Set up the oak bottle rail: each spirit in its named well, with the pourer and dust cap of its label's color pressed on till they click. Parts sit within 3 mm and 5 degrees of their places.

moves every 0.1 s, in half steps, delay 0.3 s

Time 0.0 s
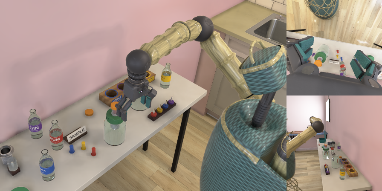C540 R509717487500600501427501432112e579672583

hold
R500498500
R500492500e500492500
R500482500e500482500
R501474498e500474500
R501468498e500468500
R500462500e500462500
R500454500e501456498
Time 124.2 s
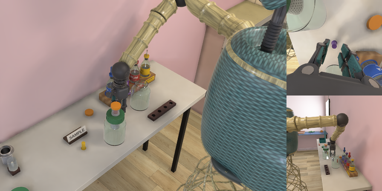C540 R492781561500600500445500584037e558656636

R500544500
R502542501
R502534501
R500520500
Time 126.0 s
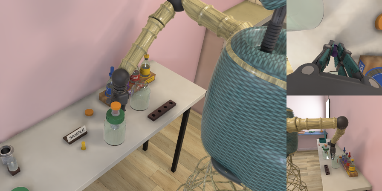C540 R492789562500600500445500584013e557661635

R502410552500494500500e557448528
R502416562500492500500e563452531
R501420569501490498500e563462531
R501422572501488498500e563468528
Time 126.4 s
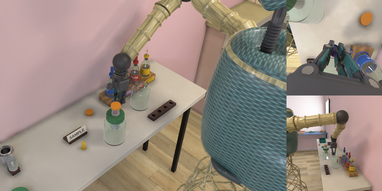C540 R493772567500600500444500583013e566649640

R503424574500488500500e564466524
R503428576500488500500e565470522
R504434580501488498500e561480521
R504452588501486498500
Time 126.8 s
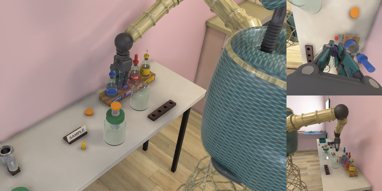C540 R493751583500600500438500579013e580640646

R503470595501486498500
R502488589500488500500
R503500574502492501500
R502508549503496500500
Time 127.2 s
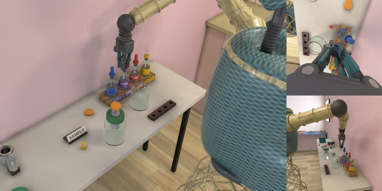C540 R494738598500600500432500573013e594636651

R501508530
R500508513
R499506502
R500504497500498500500
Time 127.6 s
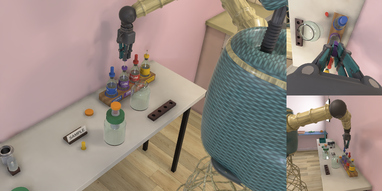C540 R495737617500600500426500567013e601637654

hold
hold
hold
R501504498
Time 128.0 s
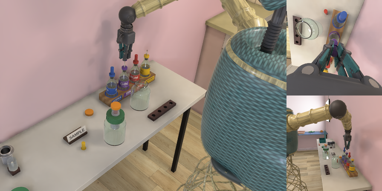C540 R495738619500600500426500567013e602638654

R504510498
R504522498
R501530498
R498534499
R498536499
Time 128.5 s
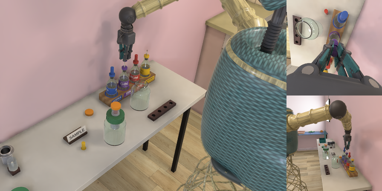C540 R496739618500600500426500567013e602638654

R501536498
R501536498
R500532500
R501542498
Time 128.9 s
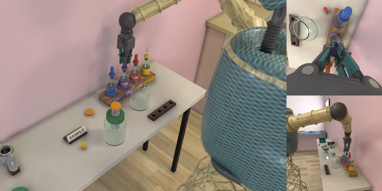C540 R496747618501600500425500567013e600641655

R503548500
R503550500
hold
hold
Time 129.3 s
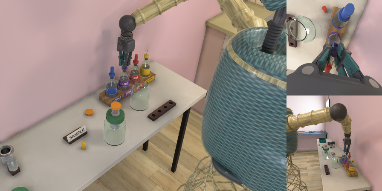C540 R496750618500600501426499567014e598643655

R506522500
R506506500
R503490500
R503476500
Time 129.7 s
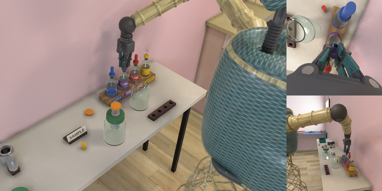C540 R495751618499600501426499567013e598644655

R501470498
R501476496e510496504
hold
R500494500
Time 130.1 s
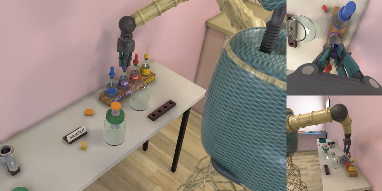C540 R496751619500600500426500567013e599642655

hold
hold
hold
hold
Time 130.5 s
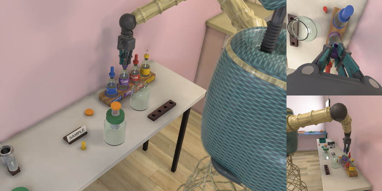C540 R496747618500600500426500567013e600642655

hold
R500512497
R500524497
R500524497
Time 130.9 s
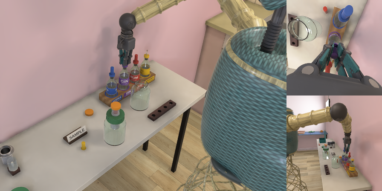C540 R496747618500600500426500567013e600642655

R501516498500500500524
R501506498
R501502498
R501500498
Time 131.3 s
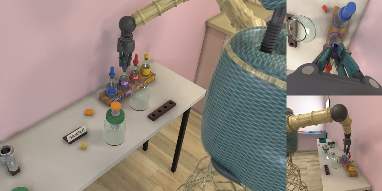C540 R496751618500600500426500567013e599644655

R500494500
R501484498
R500472497
R497448495
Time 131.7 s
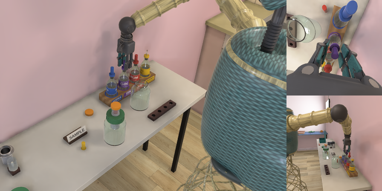C540 R496752618500600500426500567037e599644655

R492430491
R481434473
R467454453
R451478431
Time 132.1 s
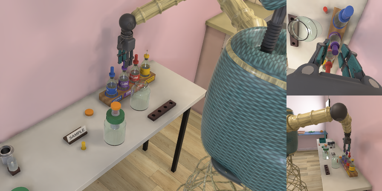C540 R496745618500600500426500567037e600641655

R438498415
R439510405
R443516403e415510461
R448522405e419514459
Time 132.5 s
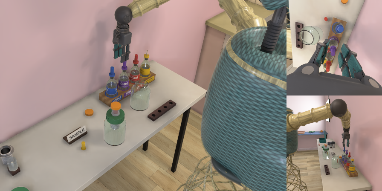C540 R491735611500600500426500567037e593635651

R452532403
R455540403
R457542402499500502500
R462546404
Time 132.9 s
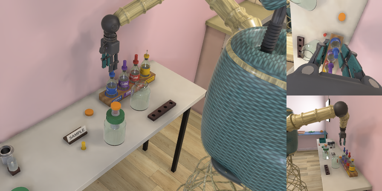C540 R476738588501600501426500567037e574636642

R466544405
R471546401
R471546401
R476546400
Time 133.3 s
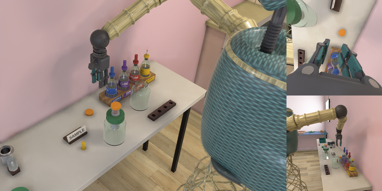C540 R466747568500600501426500567037e556640630

R478546399
R481546399
R485546398
R488550400
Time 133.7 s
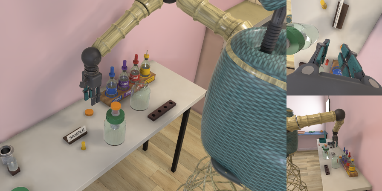C540 R460758546500600501426500567037e540646617

R491554403
R494556418
R497554436
R500542460
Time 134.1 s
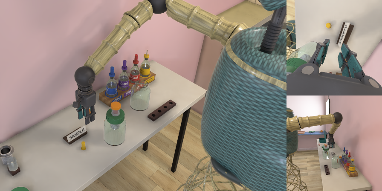C540 R456768524500600501426500567037e528653601

R500526479
R501512493
hold
R501500498498500499500
